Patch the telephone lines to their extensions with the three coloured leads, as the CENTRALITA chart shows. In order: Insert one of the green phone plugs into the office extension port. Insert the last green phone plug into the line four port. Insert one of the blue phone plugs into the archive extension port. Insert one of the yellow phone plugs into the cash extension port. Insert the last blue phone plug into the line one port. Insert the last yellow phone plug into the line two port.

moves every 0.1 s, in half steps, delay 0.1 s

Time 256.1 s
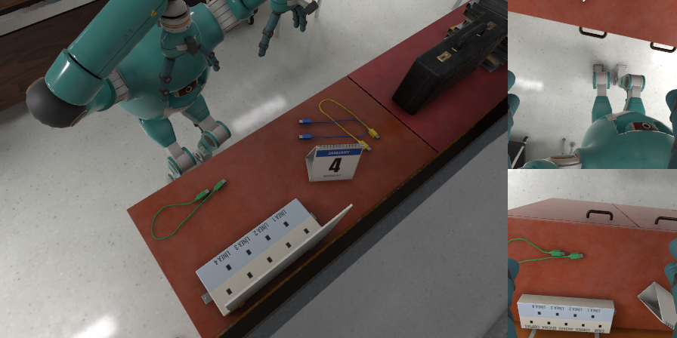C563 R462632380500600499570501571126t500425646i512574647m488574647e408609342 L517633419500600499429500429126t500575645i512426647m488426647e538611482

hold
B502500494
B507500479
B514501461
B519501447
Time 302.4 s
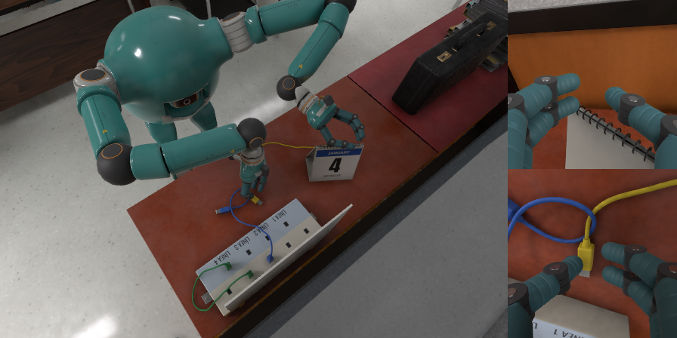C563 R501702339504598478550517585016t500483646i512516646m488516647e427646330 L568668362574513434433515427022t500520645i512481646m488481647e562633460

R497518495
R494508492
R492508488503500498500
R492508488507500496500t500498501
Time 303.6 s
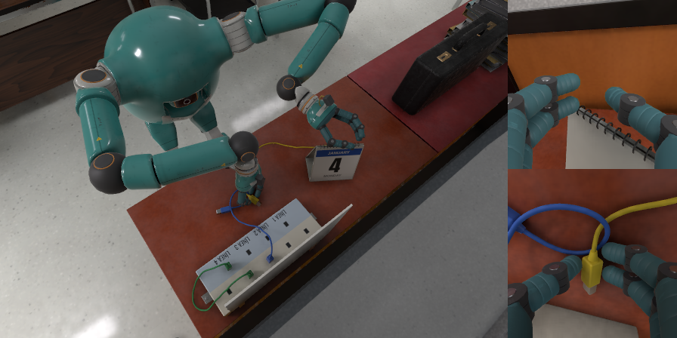C563 R499705336509599487550506586017t500482646i512516646m488516647e421649326 L568668363574513434433515427022t500520645i512481646m488481647e562633460

Rt500506500i500496501m500495500
Rt500501499i500495500m500499500
Ri500494499
Ri500494499m500500499
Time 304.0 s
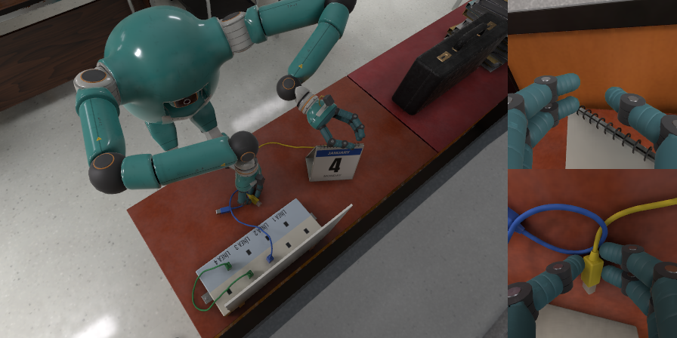C563 R499705336509599487551506586014t500484646i512513647m488515647e421649326 L568668363574513434433515427022t500520645i512481646m488481647e562633460

hold
Ri500495500
Rt500506498i500497499m500495499
Rt500517493i500489495m500486495
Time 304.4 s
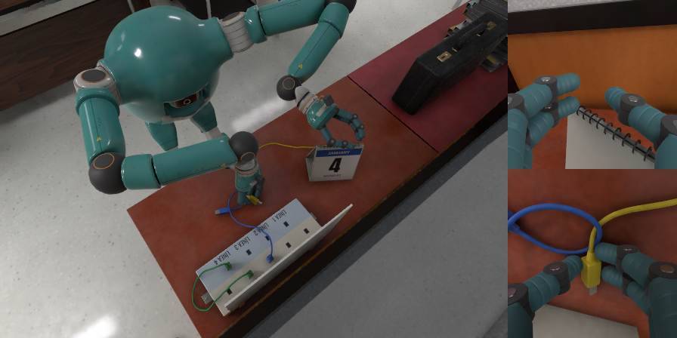C563 R499705336509599487551507586012t500483645i512509647m488515646e421649326 L568668363574513434433515427022t500520645i512481646m488481647e562633460

Rt500527486i500481490m500479491
Rt500528484i500479488m500477489
Ri500479489
hold
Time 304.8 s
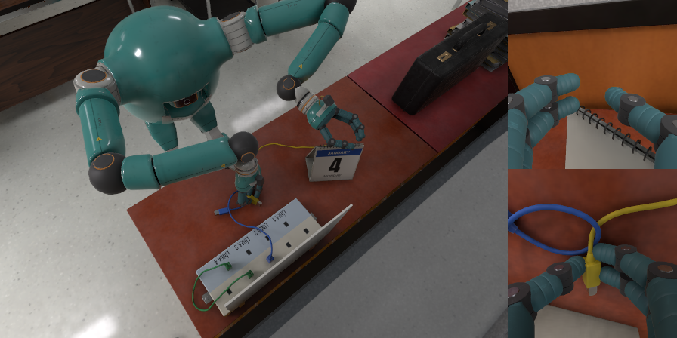C563 R499706336509599487551507586007t500487644i512508646m488513646e421650326 L568668362574513434433515427022t500520645i512481646m488481647e562633460

Rt500527485
hold
R500498500
R497486499
R492470496
R482452495496500493500e473472496
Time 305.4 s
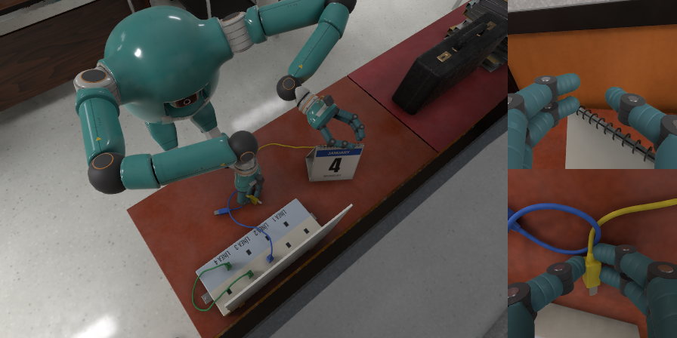C563 R499704336509599487551507586007t500487644i512508646m488513646e421649326 L568668362574513434433515427022t500520645i512481646m488481647e562633460

R471440493491500487500e451464492
R458426492486500476500e422458487
R448418491481500467500e402464486
R441416491478500464500e392470490
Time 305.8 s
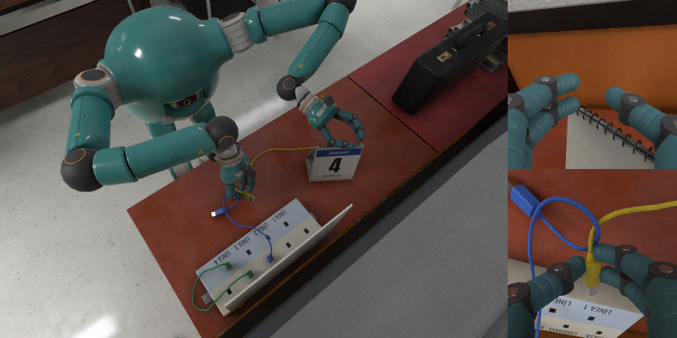C563 R491687334526594477552507585007t500487644i512508646m488513646e405640323 L568668362574513434433515427022t500520645i512481646m488481647e562634460

R440420489480500466500
R446428490482500469500
R453442490485500474500
R464456493491500482500
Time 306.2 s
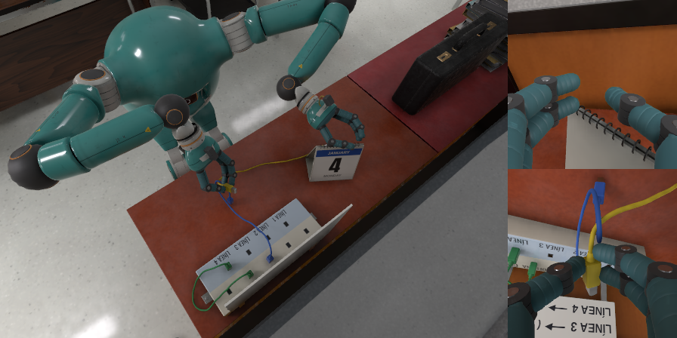C563 R481673332545583467553506585007t500487644i512508646m488513646e388637323 L568668362574513434433515427022t500520645i512481646m488481647e562633460

R475468495494500492500
R487484499498500497500
hold
hold
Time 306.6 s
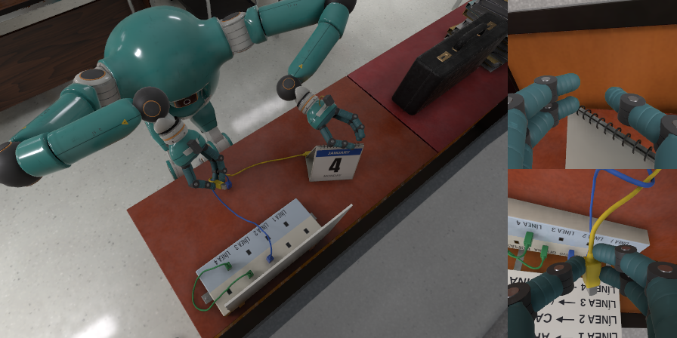C563 R476667331550578463553505585007t500487644i512508646m488513646e378636324 L568668363574513434433515427022t500520645i512481646m488481647e562633460

hold
hold
hold
hold
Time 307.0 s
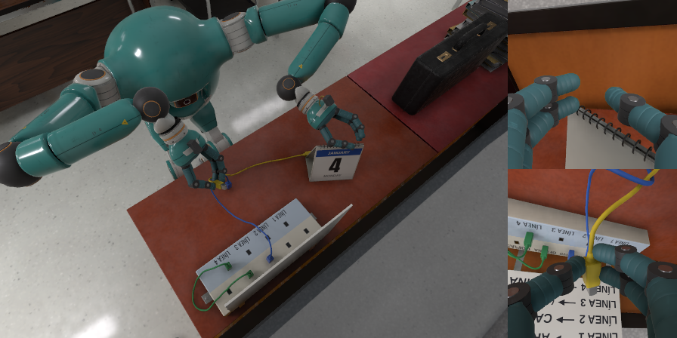C563 R476667331550578464553505585007t500487644i512508646m488513646e379636324 L568668362574513434433515427022t500520645i512481646m488481647e562633460

hold
hold
R493520497
R487544494501500502500
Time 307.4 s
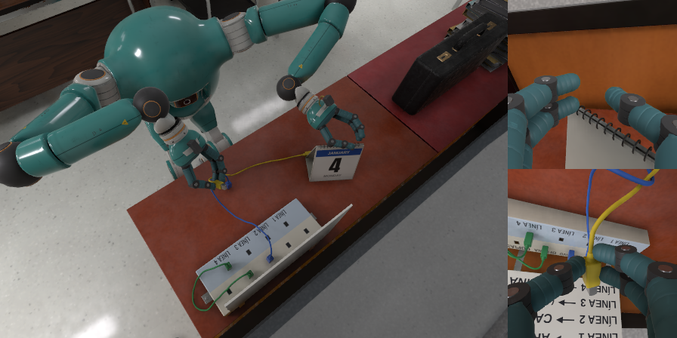C563 R476669330550578464553505585007t500487644i512508646m488513646e378637324 L568668363574513434433515427022t500520645i512481646m488481647e562633460

R477568491503500505500
R471582488502500506500e467526498
R465590487503500508500
R458588484506500508500
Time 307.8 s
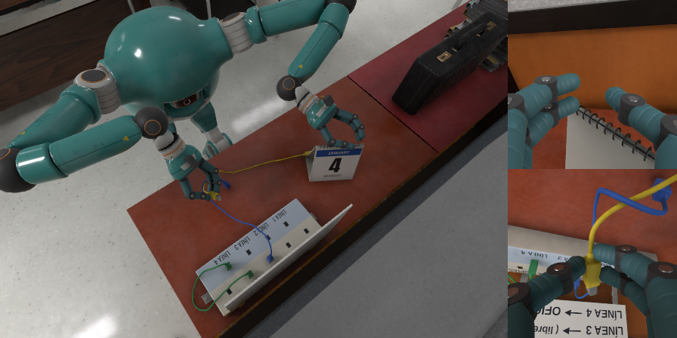C563 R471683329547581465553506585007t500487644i512508646m488513646e374641323 L568668362574513434433515427022t500520645i512481646m488481647e562634460

R447582482506500508500
R435570478504500507500
R422544473504500507500
R412520465504500509500
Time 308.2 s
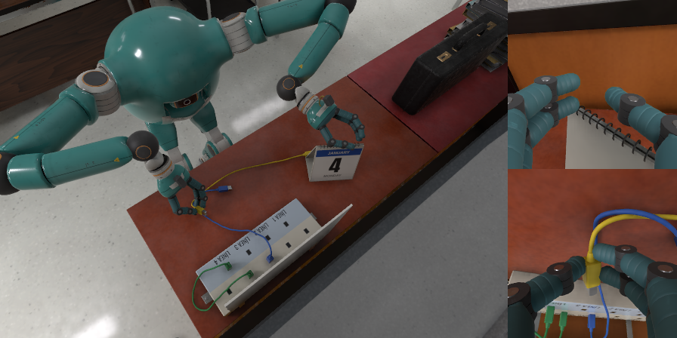C563 R456700323542585468553506585007t500487644i512508646m488513646e358648326 L568668362574513434433515427022t500520645i512481646m488481647e562634460

R409506460504500509500
R409502457506500508500
R411500456506500508500
R416498457504500507500
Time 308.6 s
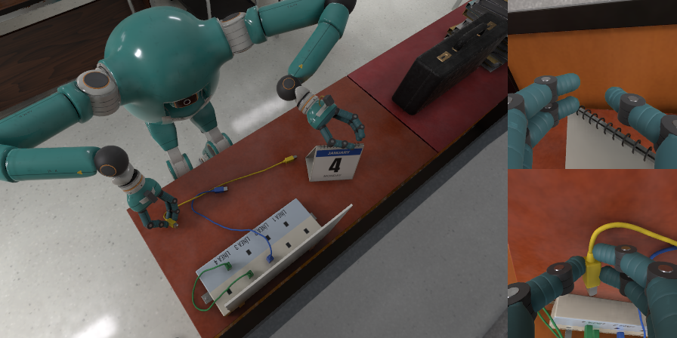C563 R437701314537588471552506585007t500487644i512508646m488513646e340646337 L568668362574513434433515427022t500520645i512481646m488481647e562634460

R431498464503500505500
R449500474
R473500484499500503500
hold
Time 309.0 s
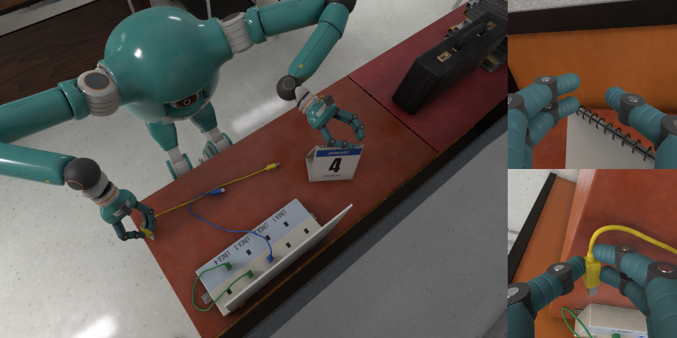C563 R426701308535590472552506585007t500487644i512508646m488513646e333645344 L568668363574513434433515427022t500520645i512481646m488481647e562634460

hold
hold
R504478502 L513500508
R512452504498498501500 L528500517e508522538
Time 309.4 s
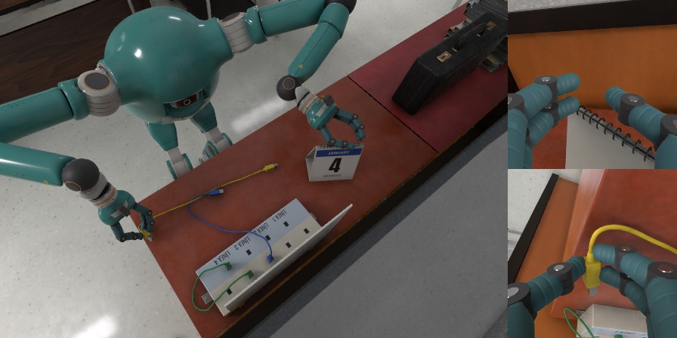C563 R426699308535590472552506585007t500487644i512508646m488513646e333645344 L569668363574513434433515427022t500520645i512481646m488481647e563634461

R535434506488486503500 L543498529e509530561
R560430511475472509500 L551500533
R584438514456456517500e569492445 L545500528
R601448515443442526500e592488436 L535502520
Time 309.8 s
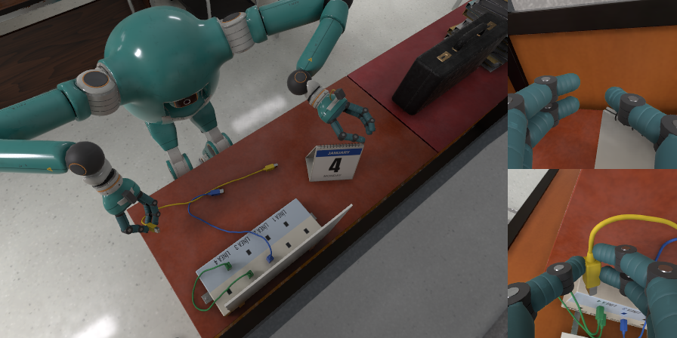C563 R437685310535586463534526591007t500487644i512508646m488513646e342644336 L578668369574514434433515427022t500520645i512481646m488481647e564640474

R612460517437436532500e615486435 L519500511
R615472517436440538500e630488440
R616480519435442543500e645488451
R618486518436446548500e651486467
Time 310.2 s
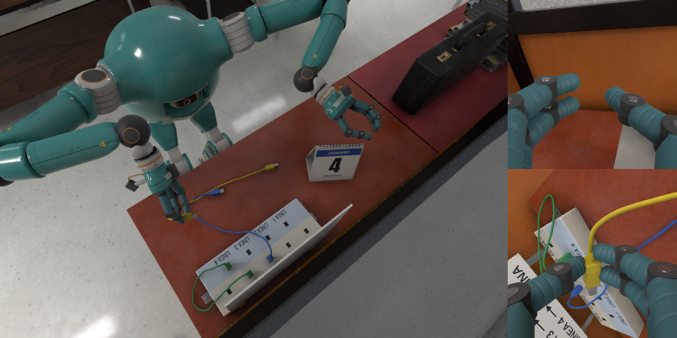C563 R458679313536574443488564576007t500487644i512508646m488513646e362642326 L581668370574513434433515427022t500520645i512481646m488481647e563640477

R619492520436450552500e656480485
R619496520437454556500e655478502
R619496517436458559500e653478521
R620500514438464563500e650478537
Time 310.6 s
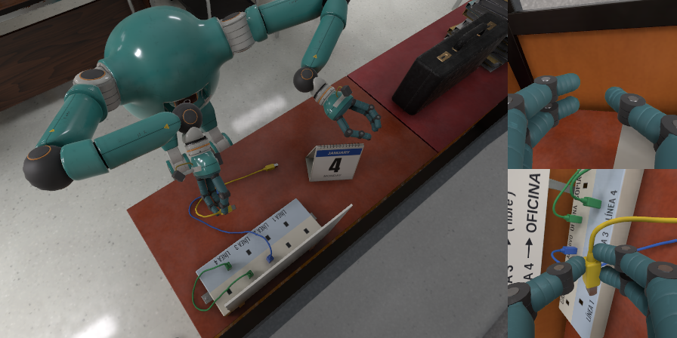C563 R487676317534553422434572521007t500487644i512508646m488513646e403636324 L581668370574513434433515427022t500520645i512481646m488481647e563640476

R619502512439468567500e642480552
R620504511439472571500e638484567
R620512504441478573500e633498577
R619516495444484571500e623512584
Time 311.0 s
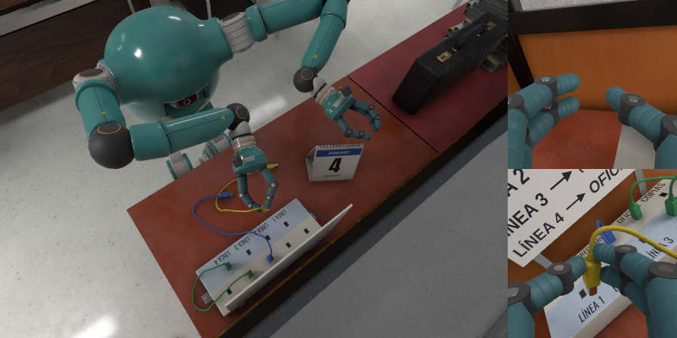C563 R512676319529530409407529480007t500487644i512508646m488513646e433634338 L581668370574513434433515427022t500520645i512481646m488481647e563640476

R610522485457490558500
R595528477472494540500
R570532472487496521500
R546532472497498507500
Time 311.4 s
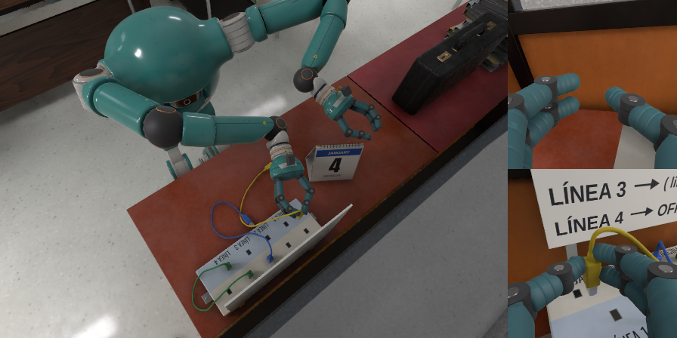C563 R533681315526515405404493473007t500487644i512508646m488513646e451642352 L581668370574513434433515427022t500520645i512481646m488481647e563640476

R522522478
hold
hold
hold
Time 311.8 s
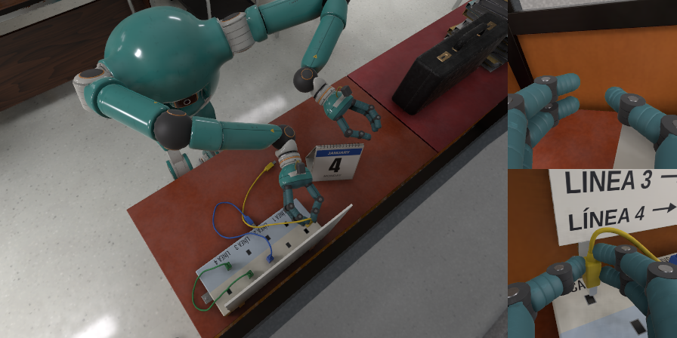C563 R536684312526516405404493472007t500487644i512508646m488513646e453645353 L581668370574513434433515427022t500520645i512481646m488481647e563640476

R503510493500498500500
R506520487
R505526489
R501524494
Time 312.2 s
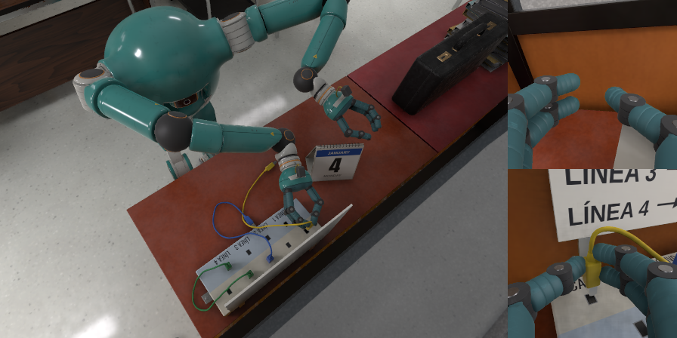C563 R537687311527516405404493472007t500487644i512508646m488513646e453648352 L581668370574513434433515427022t500520645i512481646m488481647e563640476

R501520497
R501516497
R502516499
R500514500
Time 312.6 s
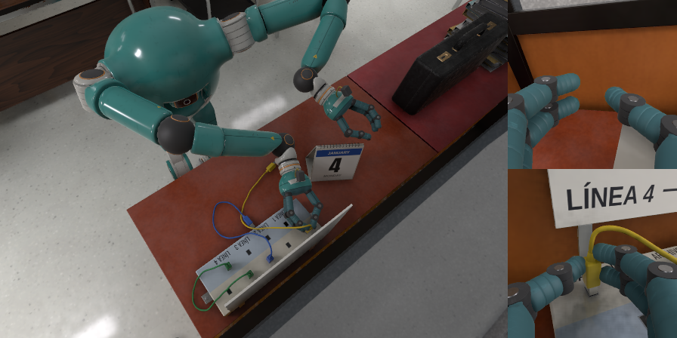C563 R537690310527515405404493472007t500487644i512508646m488513646e454650352 L581668370574513434433515427022t500520645i512481646m488481647e563640476

R500512500
hold
hold
R500512500
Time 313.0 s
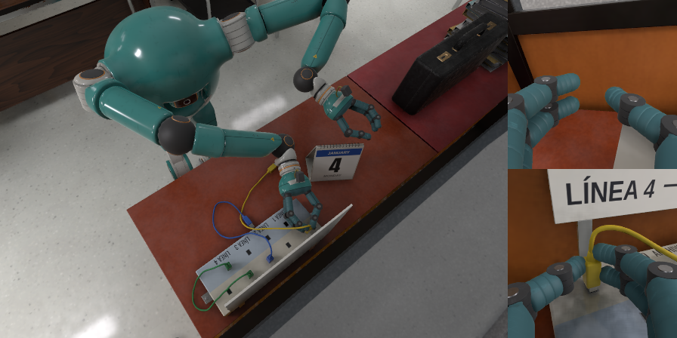C563 R537691310527515405404493472007t500487644i512508646m488513646e454651352 L581668371574513434433515427022t500520645i512481646m488481647e563640476

R500518500
R502522499
R502524499
R502522499
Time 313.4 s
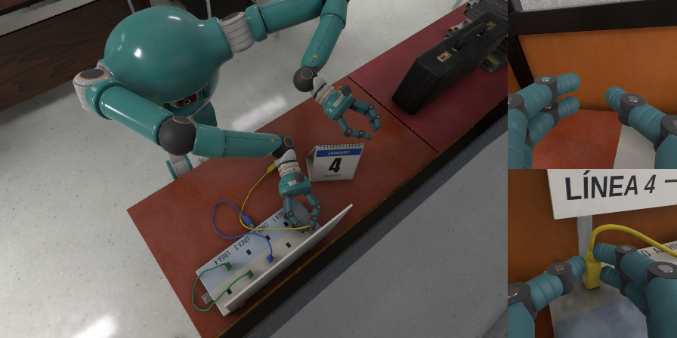C563 R537693310527515405404493472007t500487644i512508646m488513646e454652353 L581668371574513434433515427022t500520645i512481646m488481647e563640476

R500520500
hold
hold
R502512499t500526485m500478490
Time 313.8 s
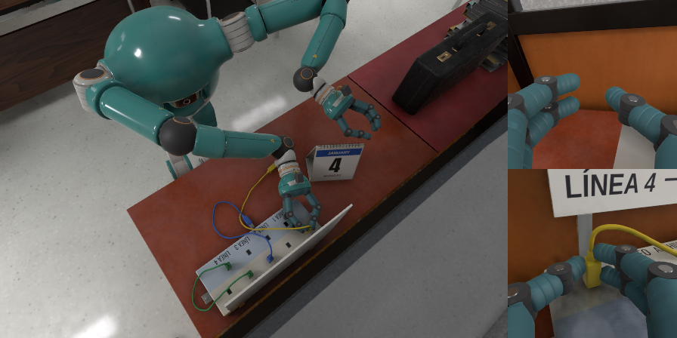C563 R537693310527514405404493472007t500487644i512508646m488513646e454652353 L581668371574513434433515427022t500520645i512481646m488481647e563640476

R502504499t500519490i500486493m500485493
R502502499t500505497i500500498m500497498
Rt500494501i500510501m500505501
Rt500493501i500511501m500506501
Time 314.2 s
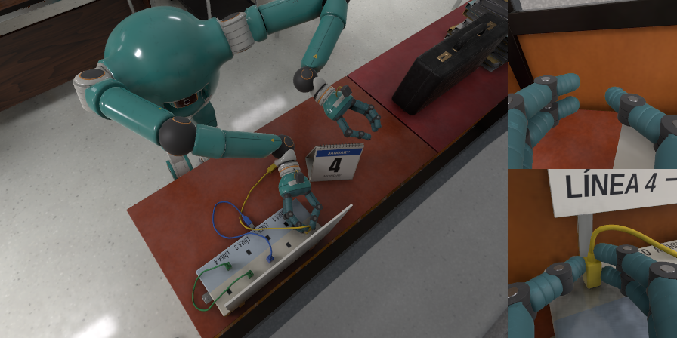C563 R537693310527515405404493472011t500485644i512511645m488515646e454652352 L581668370574513434433515427022t500520645i512481646m488481647e563640476

Rt500493502i500511502m500506501
Rt500496501i500504501m500503500
Rt500499500m500501500
R498498504
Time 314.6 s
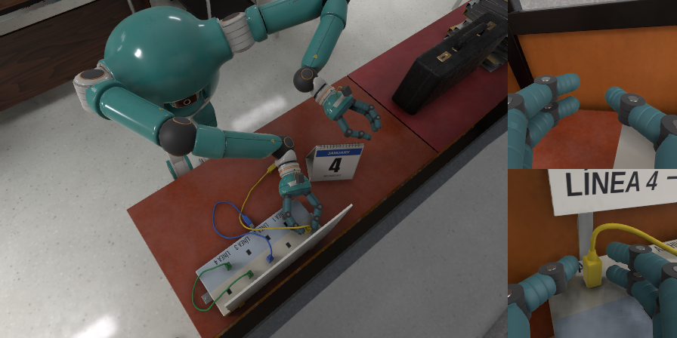C563 R537693310527516405404493472024t500479646i512520647m488520647e454652352 L581668370574513434433515427022t500520645i512481646m488481647e563640476

R491492518
R486480536501500497500
R481466554510502486500
R479458562523506473500
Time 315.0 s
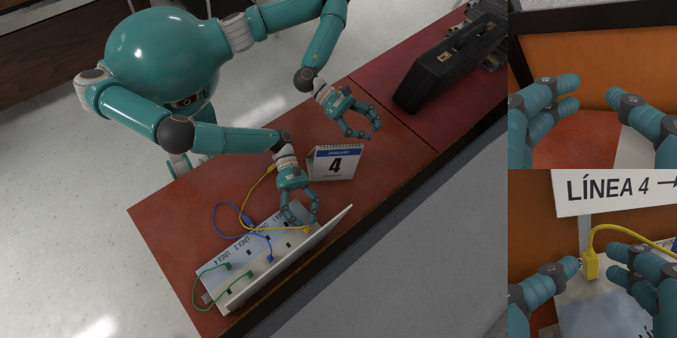C563 R535690316528516405404495471023t500480645i512519647m488520647e454649352 L581668370574513434433515427022t500520645i512481646m488481647e563640476

R478458553540514452500
R476464533556522436500e466474470
R467474512562530430500
R460482500562536430500t500503500i500497500m500496500
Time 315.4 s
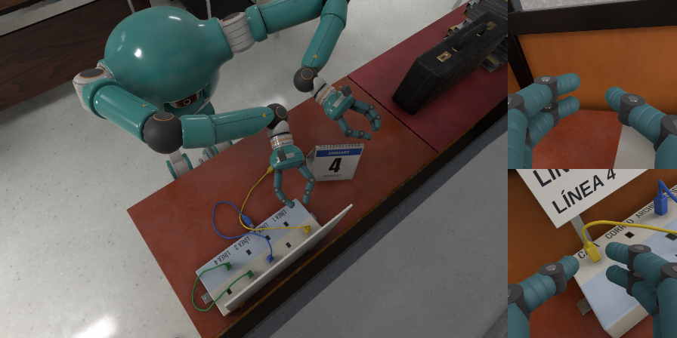C563 R528682325526540412411544494023t500480645i512519647m488520647e446642346 L581668370574513434433514427022t500520645i512481646m488481647e563640476

R454492492559542434500t500506498i500494498m500495498
R453494488559546437500t500502500i500497500m500497500
R454496485558552442500t500506498i500494498m500495498
R453498483558558447500t500513495i500489496m500489496
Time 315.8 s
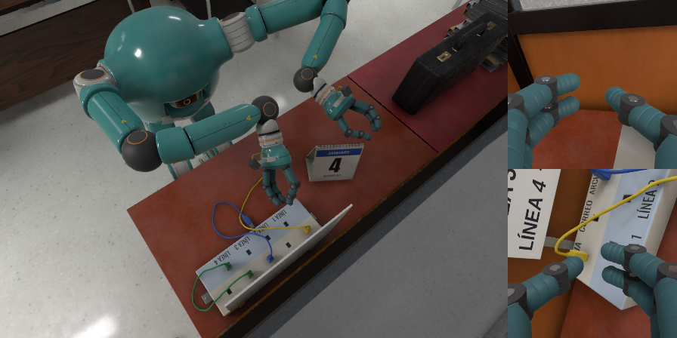C563 R518681324524565428446571546014t500484644i512515646m488515646e436646335 L581668370574513434433515427022t500520645i512481646m488481647e563640476

R455500482557564452500t500501500i500498500m500499500
R456502481557566455500t500495503i500505502m500504502
R456506481556570461500e465516476
R456512481553574467500e464498478
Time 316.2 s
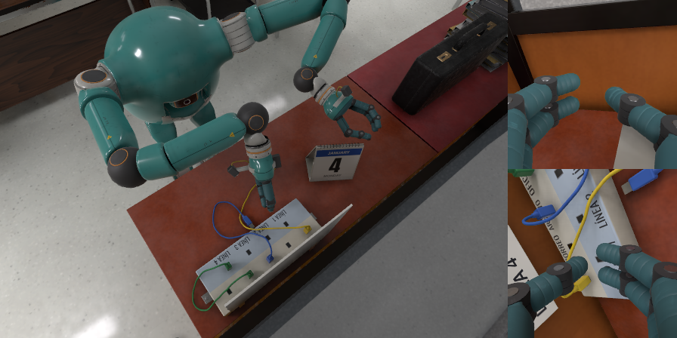C563 R509682320519585450501551586013t500485645i512514646m488514646e428651329 L581668370574513434433515427022t500520645i512481646m488481647e563640476

R459516482552580473500e470504484
R463524484551582478500t500499500e478516486
R467534486550582486500e478514488
R472540487547578491500e486516490
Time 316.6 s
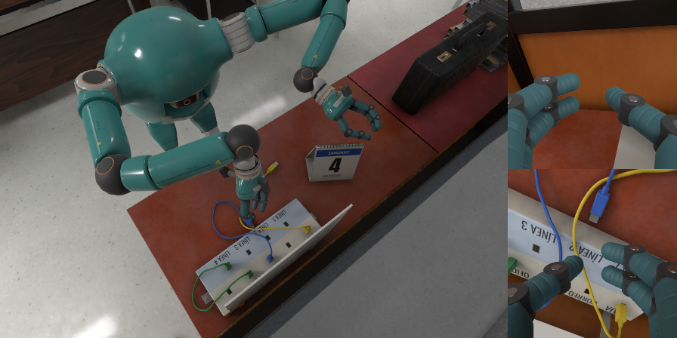C563 R500687317511597476558513580016t500483646i512516647m488516646e422653326 L581668370574513434433515427022t500520645i512481646m488481647e563640476

R482546491531554496500e487526492
R489548495514528500500e493528493
R496528498504510499500
hold
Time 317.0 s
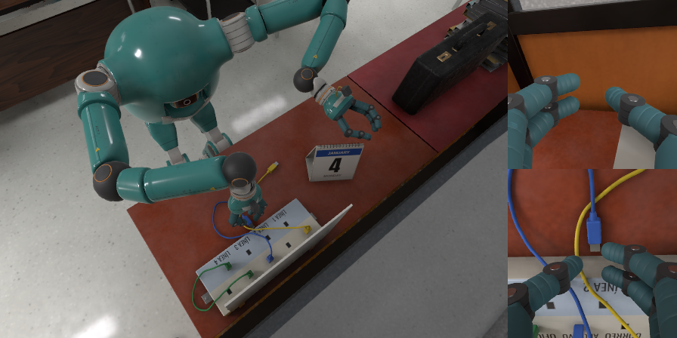C563 R497695316508599489578501563016t500483646i512516647m488516646e420656325 L581668370574513434433515427022t500520645i512481646m488481647e563640476

hold
R501500502
hold
hold
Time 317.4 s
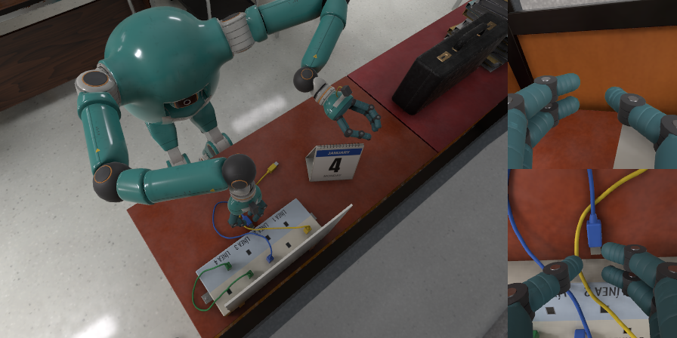C563 R497696316509599489578500563016t500483646i512516647m488516646e420657324 L581668370574513434433515427022t500520645i512481646m488481647e563640477

R501508512496500505500
R501516523492500510500
R502520525491498511500
R502520521489498512500
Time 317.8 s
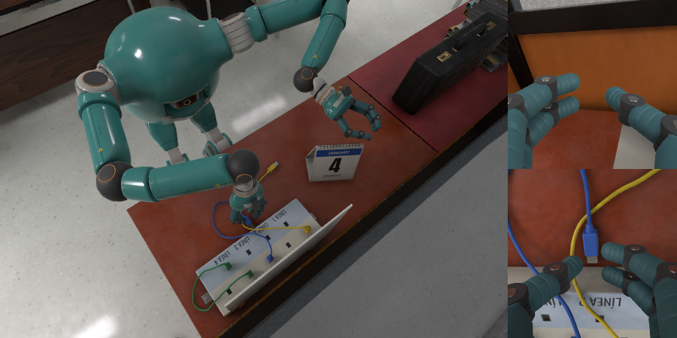C563 R497698319504599485578506563016t500483646i512516647m488516646e421658325 L581668370574513434433515427022t500520645i512481646m488481647e563640477

R501520516490498514500
R502518511492500513500e519492511
R502522506e509488506
R501522502498500501500e500496500
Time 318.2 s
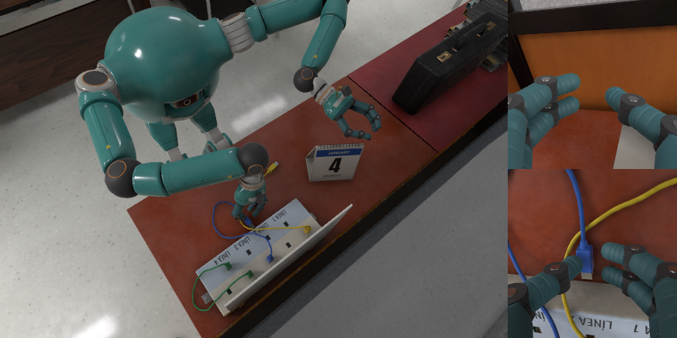C563 R498702322496598478576517563016t500483646i512516647m488516646e426657327 L581668370574513434433515427022t500520645i512481646m488481647e563640476

R495518496e495502496
R493510493e489504495
R490510492503500498500e483502492
R489510491506500494500e478510488
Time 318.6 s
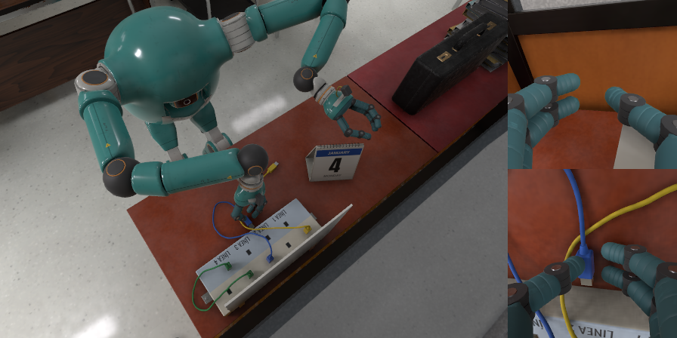C563 R497704321497598478576517563014t500485644i512516647m488516646e424656326 L581668371574513434433514427022t500520645i512481646m488481647e563640476

R489512491507500493500t500497502e472512487
R493512493507500493500t500496502
R494512494507500493500
R495510496507500493500i500496500m500496500
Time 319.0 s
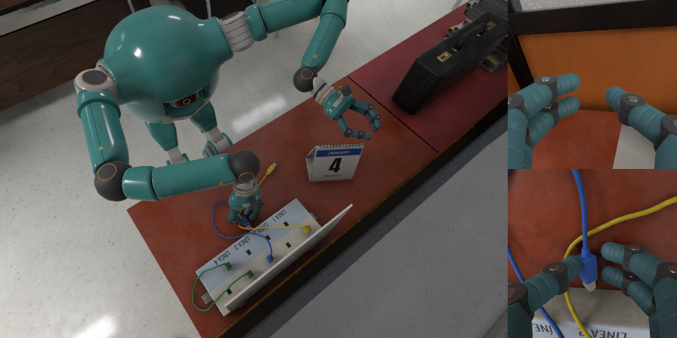C563 R495705320502598482577510563018t500481646i512516646m488516646e420658324 L581668370574513434433515427022t500520645i512481646m488481647e563639476

Rt500501499i500496500
R498504497502500499500i500496500m500495500
R499504498i500496500m500501500 L500500500
R499504498i500496501
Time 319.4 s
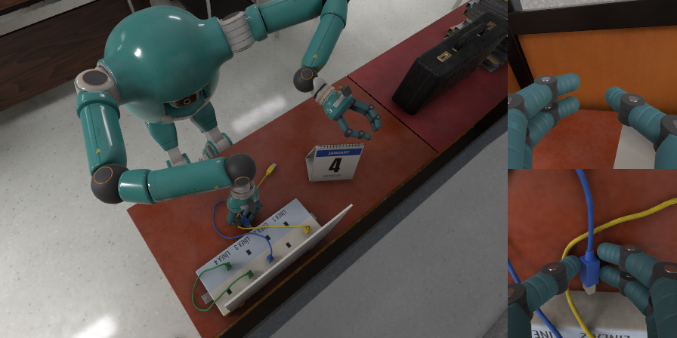C563 R495705320504599484577507563014t500481646i512512646m488513647e418658324 L581668371574513434433515427022t500520645i512481646m488481647e563639476

Ri500496501
Ri500496500
Ri500495500
Ri500497500
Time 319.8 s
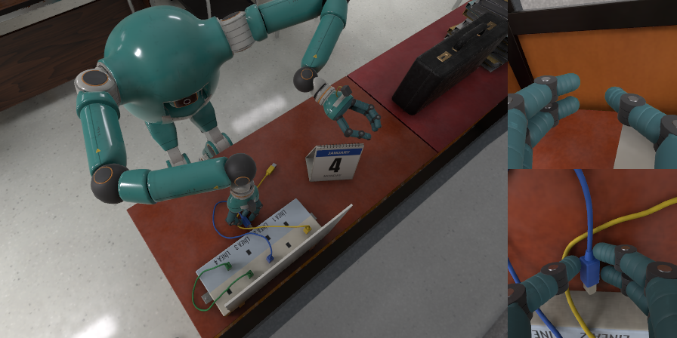C563 R495705320504599485577507563013t500481645i512508647m488515647e418658324 L581668371574513434433515427022t500520645i512481646m488481647e563639476

Rt500511496i500492497m500491497
Rt500522490i500484492m500483493
Rt500529484i500478487m500477489
Rt500528485
